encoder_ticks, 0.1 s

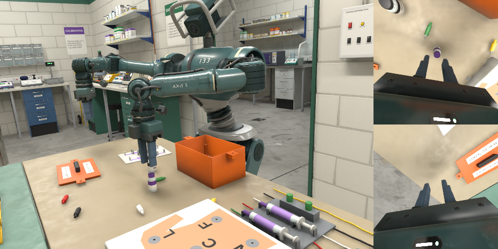R joints 108 53 -104 96 -79 91 -98, 479 -283 167, -1 0 -100, 65 76 -1, 30. L joints 91 37 -93 82 91 -88 44, 536 203 97, 0 0 -100, 2 100 0, 33. Torso joints 387. Base. Camera 971 850 383, -66 -71 -24, -72 69 -7
3282,2655,869,3141,1149,3078,932,30,3082,2470,994,2983,3080,1046,2545,33,387,0,0,2048

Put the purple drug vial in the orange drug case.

3281,2654,869,3140,1149,3078,932,30,3068,2472,991,2981,3071,1058,2541,33,387,0,0,2048
